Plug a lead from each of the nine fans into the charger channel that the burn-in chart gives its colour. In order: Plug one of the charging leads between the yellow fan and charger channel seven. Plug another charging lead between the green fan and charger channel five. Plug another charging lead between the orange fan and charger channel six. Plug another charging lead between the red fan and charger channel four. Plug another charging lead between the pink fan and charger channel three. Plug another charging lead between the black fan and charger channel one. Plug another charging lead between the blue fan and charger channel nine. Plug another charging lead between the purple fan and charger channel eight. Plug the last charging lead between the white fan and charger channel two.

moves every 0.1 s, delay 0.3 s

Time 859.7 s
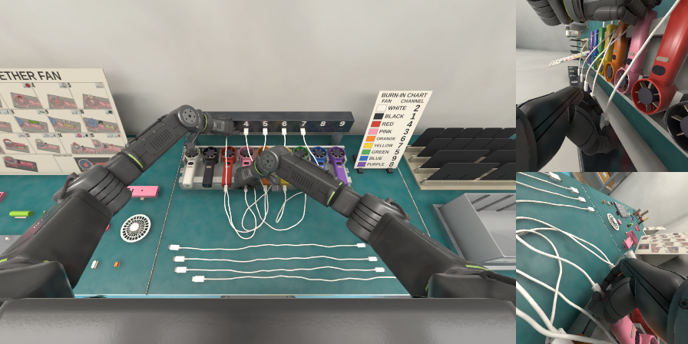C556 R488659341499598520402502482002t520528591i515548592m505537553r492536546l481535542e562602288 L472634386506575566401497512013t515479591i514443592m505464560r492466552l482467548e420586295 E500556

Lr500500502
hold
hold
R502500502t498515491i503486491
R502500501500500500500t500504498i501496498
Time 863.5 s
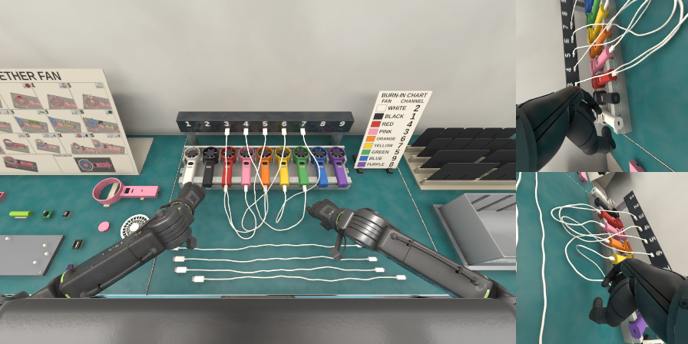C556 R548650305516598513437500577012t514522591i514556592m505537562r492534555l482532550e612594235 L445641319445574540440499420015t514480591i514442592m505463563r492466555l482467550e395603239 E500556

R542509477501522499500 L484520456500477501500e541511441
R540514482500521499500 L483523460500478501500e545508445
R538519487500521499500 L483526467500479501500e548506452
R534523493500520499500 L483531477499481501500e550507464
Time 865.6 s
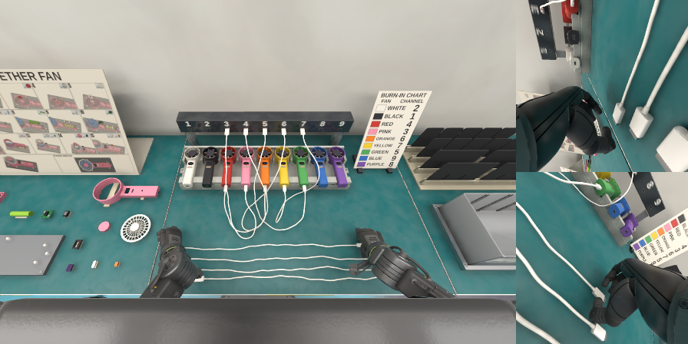C556 R582669293521598500500500600012t514522591i514556592m505537562r492534555l482532550e610591213 L424666294432573503495500400015t514480591i514442592m505463563r492466555l482467550e422613204 E500556

L499505493
L499502490
L500501490
L503500492
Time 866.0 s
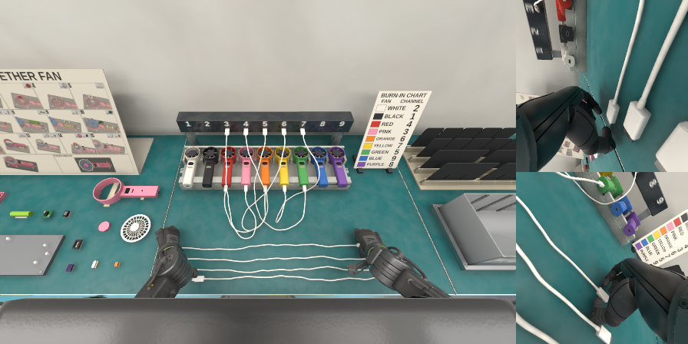C556 R582671293521598500500500600011t514522591i515556591m505537562r492534555l482532550e609593213 L422670295432573505493500400015t514480591i514442592m505463563r492466555l482467550e420612205 E500556

Rt500500499 L508500495
L513500497
L516500499
L518500499
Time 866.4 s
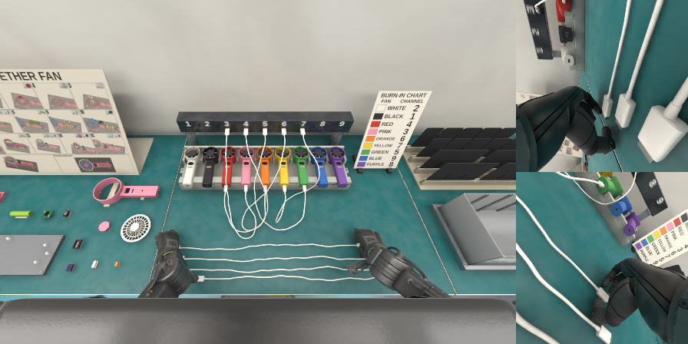C556 R582671293521598500500500600011t514522591i515556591m505537562r492534555l482532550e609593213 L422670292432573505493500400014t514479590i514442592m505463562r492466555l482467550e420611203 E500556

Ri499501500 L517501499
L516501500
Rt500500501 L511502500
L506502501
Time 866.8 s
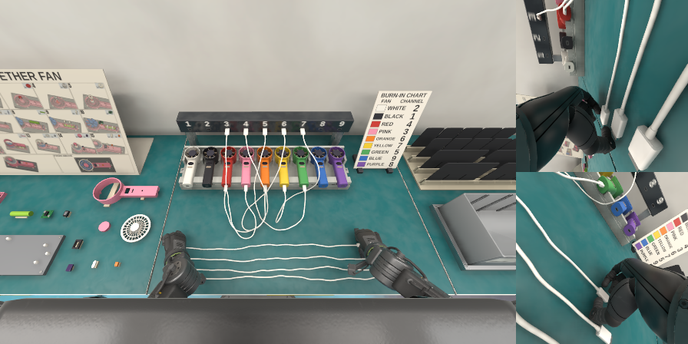C556 R582671293521598500500500600011t514522590i515556591m505537562r492534555l482532550e609593213 L427670292432573505493500400014t514479590i514442592m505463562r492466555l482467550e424612203 E500556

hold
Ri499500501
Li500499500
Lt502501500
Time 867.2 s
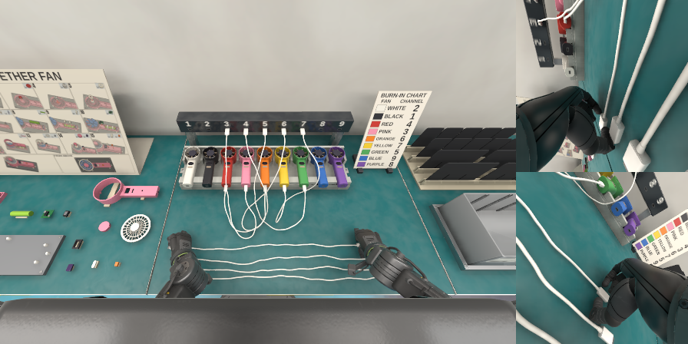C556 R582671293521598500500500600012t514522591i514557591m505537562r492534555l482532550e609593213 L432670292432573505493500400014t513479590i514442591m505463562r492466555l482467550e427614203 E500556

hold
Rt500503500i500498501 Lt502497500i500502500
Rt500505499i500495500 Lt502495501i501504501
Rt500504500 Lt502495500
Ri501495500 Li500505500
Rt500501500i500495500 Li501505500
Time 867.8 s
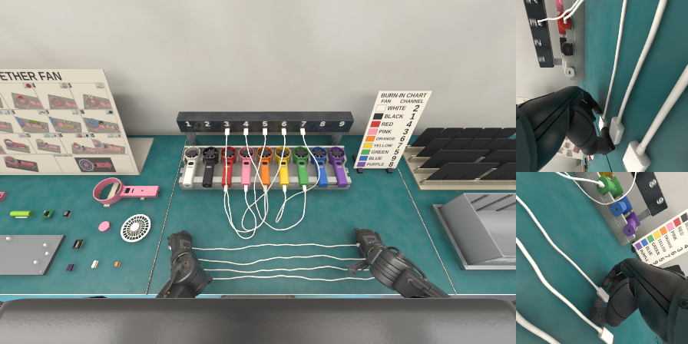C556 R582671293521598500500500600011t514523591i514556592m505537562r492534555l482532550e609593213 L432670292432573505493500400015t513480590i514442591m505463562r492466555l482467550e427614203 E500556

Rt500502500 Lt501498500i501506500
Ri500495501
Rt500499499i500499499 Lt501498500i501506500
Rt501502498i501497498m500500498r500500498l500501499 Lt501498500i501506500
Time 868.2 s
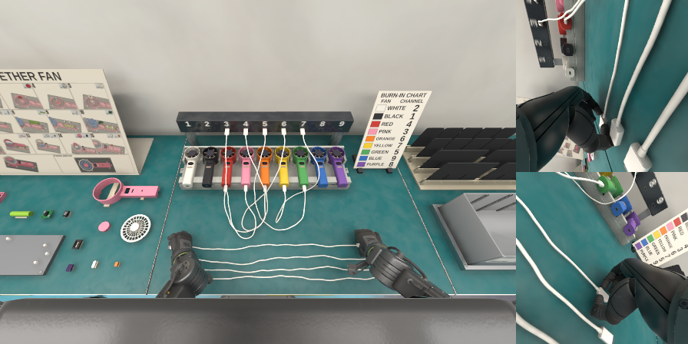C556 R582671293521598500500500600005t514527591i515551591m505537562r492534555l482532550e609593213 L432670292432573505493501400009t514475590i514444592m505463562r492466555l482467550e427614203 E500556

Rm500500497l501500498 Lt501499500
Rt501504498i501497499r500500497l501501498 Lt500500499i500503498m500500499
Rt500504499m500500497l501501498 Lt500498498i501505497m500500497r500500498l500500498
Rr500500498l500500498
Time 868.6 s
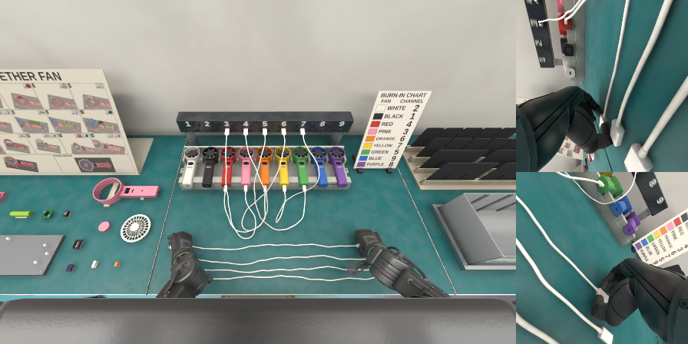C556 R582671293521598500500500600004t514526590i515549591m505537562r492534555l482533549e609593213 L432670292432573505493501400006t514474591i515447592m505463562r492466555l482467550e427614203 E500556

Ri500496499m500500497r500500498l500500498 Lt501496499m500500497r500500497
Rr500500498l500500498 Lm500500497l501500498
Rm500500497r500500498 Lr500500498
Rl500501499 Lt501497499m500500497r500500498l500500498
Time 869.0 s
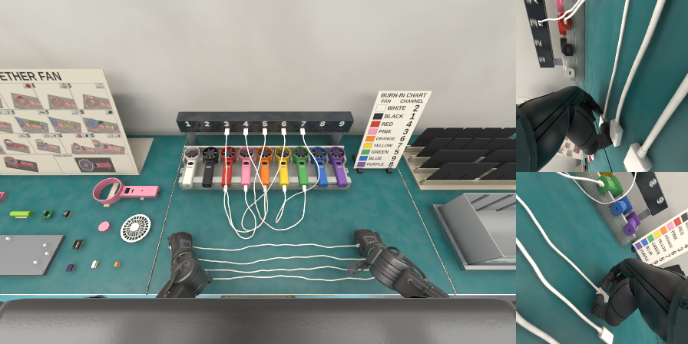C556 R582671293521598500500500600002t515528590i516549591m505537558r492534552l483533547e609593213 L432670292432573505493501400006t514474590i515449591m505463560r492466554l482467548e427614203 E500556

Rr499501499
Rt501505498i501495498 Lt501495498i501506498m500500498r499499498
R499497499t501510495i502490495m500500501 L500500499t502490496i502510496l500499499
R498494499500499499500t502513493i503488493m500501500r500501499 L500497498t502485493i503515492
R495488499t501509496i501492495m500501499r500501498l500501499 L501492498m500499499r500499498l500499499
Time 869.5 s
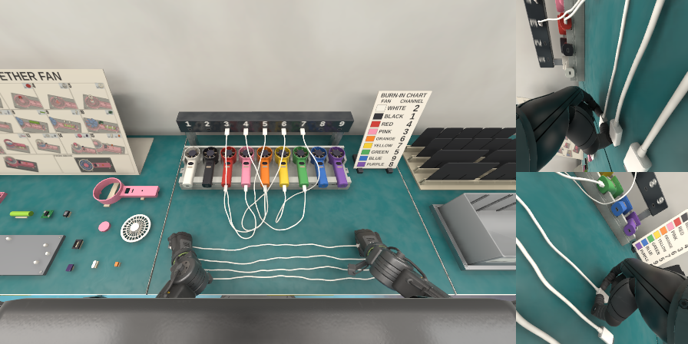C556 R582671293521598500500500600002t514527590i515548591m506537554r492534549l482534544e609593213 L432670292432573505493500400005t514473590i515448591m505463556r492466551l482467546e427614203 E500556

R491483500500497500500t501507497i501494497 L502487500500501500500t502486493i502514493m500499498l500499498
R481477504500494500500m500500499 L502482506500504500500t501491496i501509496r500499498e491498502
R470472509500489500500m500500499l500500499 L502478514500508500500t501493497i500507497
R459468515500484500500 L501475524500514500500r500499499
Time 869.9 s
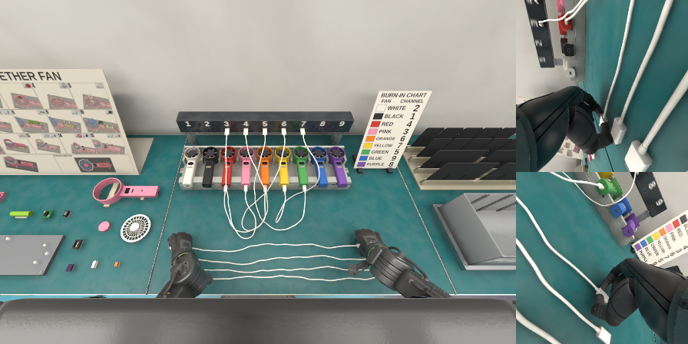C556 R581669293521598500499500600003t515527590i515548591m506538554r491536548l482535544e609592213 L432669291432573505493500400005t514473590i515449592m505463555r491465549l482466545e427613202 E500556

R451467518500481500500t501508497i502493496 L500473531500518500500
R447467520500479500500t501509496i502491495 L500473535500520500500t502492496i501508496
R444470519500478500500t501511495i502490494 L500472537500520500500t502490495i501509495
R442476519500478501500t502512494i502488493 L500472537500520500500t502488494i502511494
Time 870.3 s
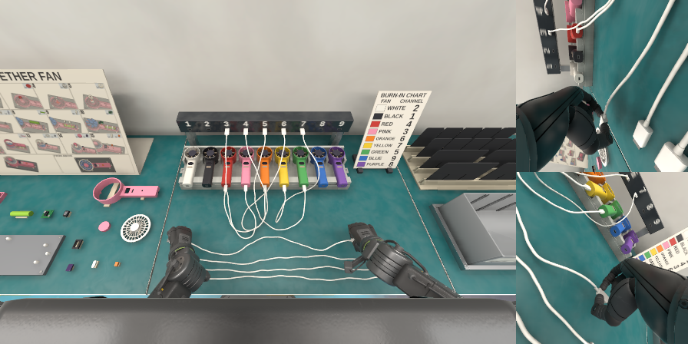C556 R572660296521598503488500599003t515527590i515548592m506538553r491536547l481535543e611591217 L433662296433573511484500401005t514474590i515449592m505462553r492464547l482465543e423613205 E500556

R439483518500478501500t502514493i502487491 L500471537501521500500t502487493i503512493
R437488517500478501500t502515492i502486490 L500471537501521500500t502485492i503514492
R435491517500478500500 L500472537500521499500t502484492i500515491
R435492517500478500500 L499474537500521499500i498515490
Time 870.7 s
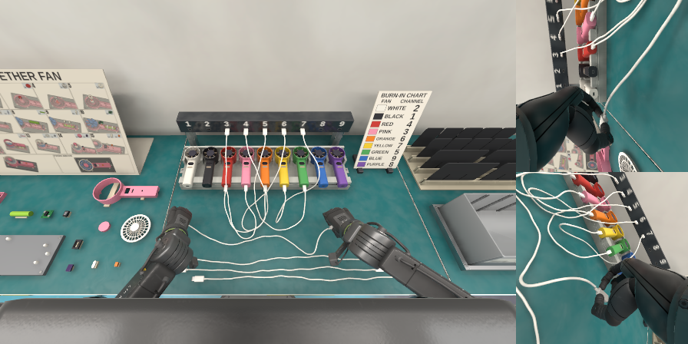C556 R553650302520598508463500593002t514528590i516548592m506538553r491536547l481535543e609597227 L434652309437573527461500408005t515474590i515450592m505462553r492464547l482465543e412612214 E500556

R434492517500478501500 L500476538500521499500
R435492516500478501500 L500479540500521500500t503484491
R435492516500478501500 L500481541500521500500
R435492516500478501500 L500482542500520499500
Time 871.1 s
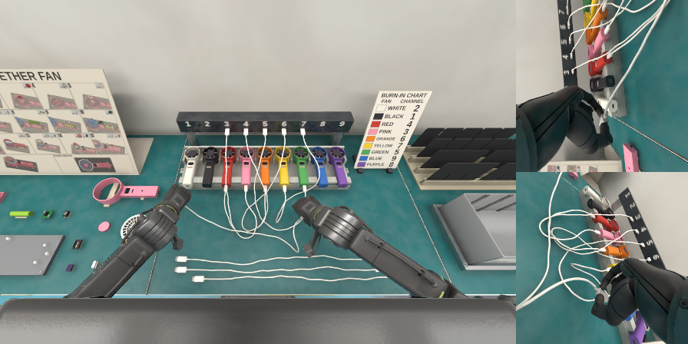C556 R531646309518598513440500580002t514528590i516548592m506538553r491536547l481535543e598608241 L434642323446573542438500421005t514473590i516449592m505462553r492464547l482465543e399607227 E500556

R435491516500478501500 L500482542500520499500
R435491516500478501500 L500483542500520499500
R436492516500478501500 L500483542500521499500
R435492516500478501500e454490544 L500483542500521499500
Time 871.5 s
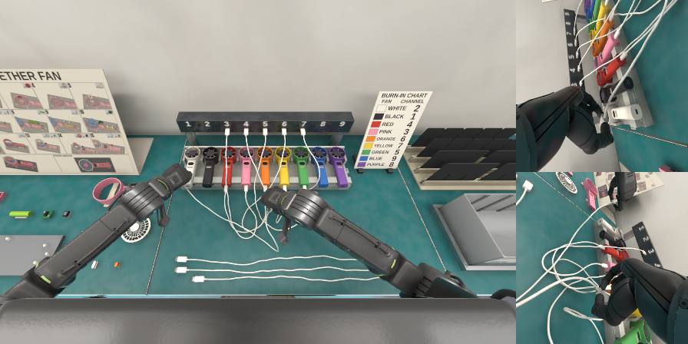C556 R508644315514598517421501561002t514528590i517548591m506538553r491536547l481535543e583613256 L435636338458573554421499439005t515473591i515449592m505462553r492464547l482465543e390598242 E500556

R435492516500479501500e457481548 L499483542500521499500
R438493516500479501500e457477546 L499486542500520499500
R442495517500480501500 L499488542500520500500
R448498518500481501500 L500492541501520500500
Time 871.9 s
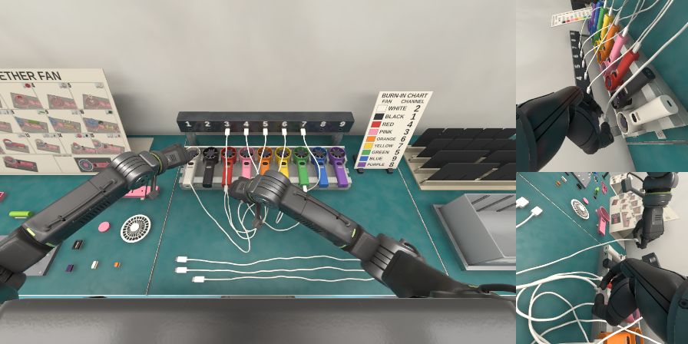C556 R485641321509598519407501538002t514528590i517548591m506538553r491536547l481535543e567612271 L436630353473573563408499461005t515473591i515450592m505462553r492464547l482465543e386588256 E500556

R454501518500483501500 L502495538501519500500
R465503515500487501500e466479519 L503498529501515499500
R476502511500491501500e478480516 L503499519501511499500
R488500506e489486511 L502499509
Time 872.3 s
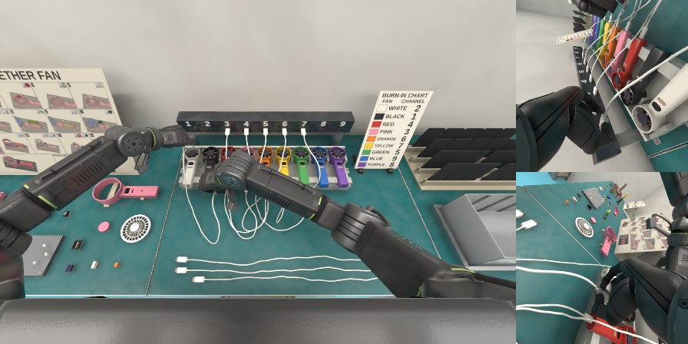C556 R464639327504598521401501514002t514528590i517548591m506538553r491536547l481535543e552604285 L436626368489573567401499485005t515473591i515450592m505462553r492464547l482465543e389581270 E500556

L502498503t501488494i502511494m500500499
Rt503513494i502487492 Lt500493496i501507496
R501499499500500501500t503508496i501491495r500501499
Rt503506497i501493496
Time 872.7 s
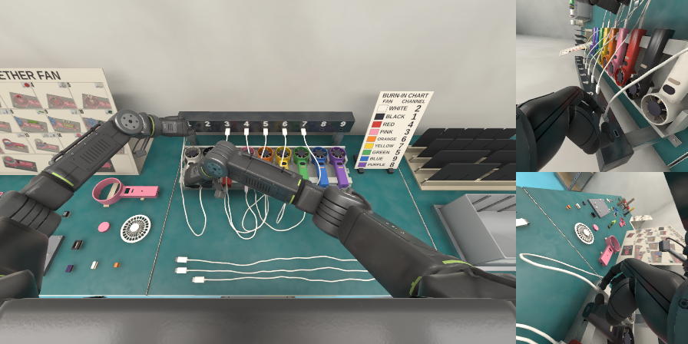C556 R454641331501598521400501501002t514528590i517548591m506538553r491536547l481535543e543598290 L437626377500573569400500500005t516473591i515450592m505462553r492464547l482465543e395583278 E500556

R501500499
Rt501506497
Rt500507497
hold
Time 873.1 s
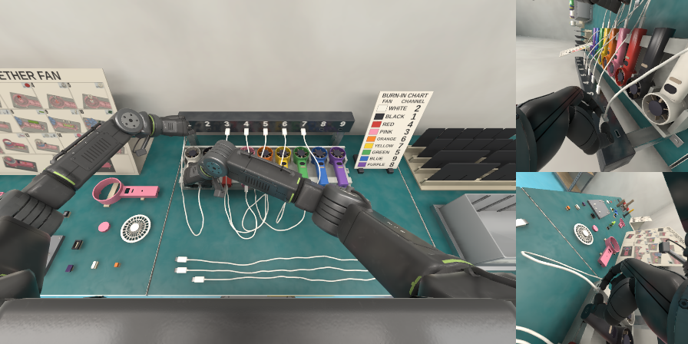C556 R453640331500598521400500500002t516528590i517548591m506538553r491536547l481535543e542597291 L437626377500573569400500500005t515474590i515450592m505462552r492464547l482465543e396583278 E500556

L502498498
hold
hold
L501499498
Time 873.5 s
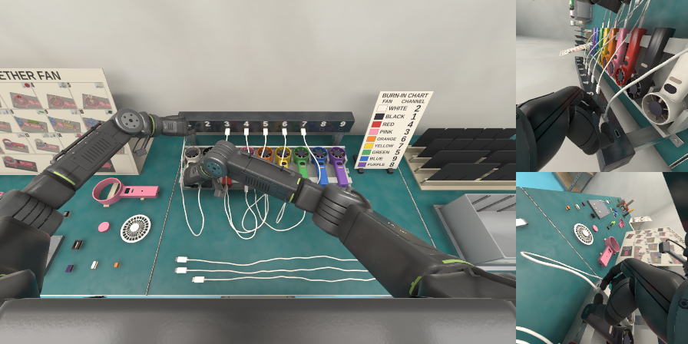C556 R453641331500598521400500501002t516528590i516547591m506538553r491537547l481535543e543597291 L437626377500573569400500500006t515474590i515450592m505462552r492464547l482465543e396583278 E500556

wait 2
R501505500e500496503 L501504500499501500500
R501513500500499501500e501494505 L501510502497502501500
R501522501e500492507 L500517505496503501500
R501529501499499502500e498492506 L500521507495504501500
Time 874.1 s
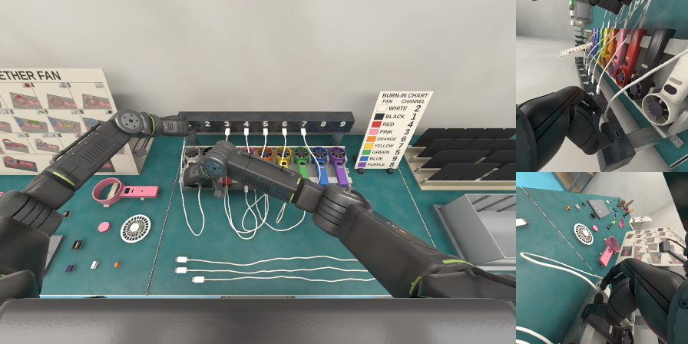C556 R453641331500598521400500501002t516528590i516548591m506538553r491537547l481535543e543597291 L437626377500573569400500500006t515474590i515450592m505462552r492464547l482465543e395583278 E500556

R502533502e495494504 L500518509496504501500
R502533502499500502500t501509496i501491495e493496502 L501512509t501490496i502508496
R502526504t501511495i501490494e491497501 L501506507t501489495i502510495
R502518506500500502500t501513494i502489493e490497501 L501501504t500490496i501509496
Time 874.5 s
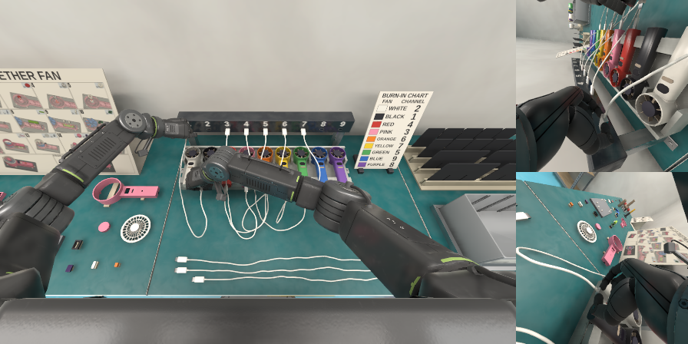C556 R453646332500598521400500500002t516528590i516548591m506538553r491537547l481535543e543595293 L437630378501575566400500503006t515474590i515450592m505462552r492464547l482465543e399584281 E500556

R502509507t501514493i502487492 L501499502t500492497i501507497
R501504505t501509496i501491495
R501500503t501507497i502494496
Li501507496
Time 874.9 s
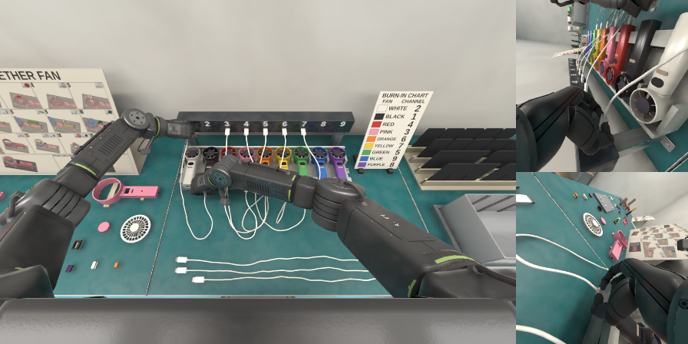C556 R453658334497598519400498499002t516528590i517548591m506538553r491537547l481535543e540594293 L437635382503577564400499506005t515474590i515450592m505462552r492464547l482465543e404585285 E500556

Ri499493496
hold
hold
hold
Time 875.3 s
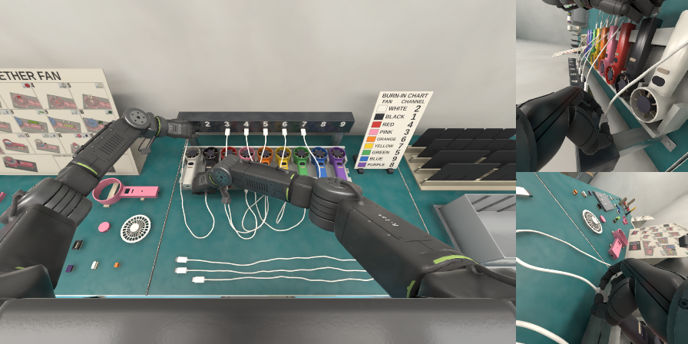C556 R453659335497598519400497499002t515528591i518548591m506538553r491537547l481535543e539594293 L437635382503577564400499506005t514474590i516449592m505462552r492464547l482465543e405585286 E500556

hold
R501499498
hold
hold
